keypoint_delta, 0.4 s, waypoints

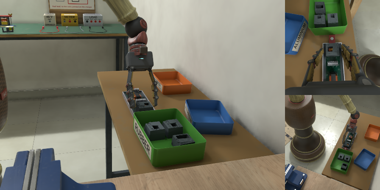R 21 402 871, 14 84 -53, -97 -1 -26, 69. Camera 451, 2 40 92, 100 -4 0

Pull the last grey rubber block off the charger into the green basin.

R501499499
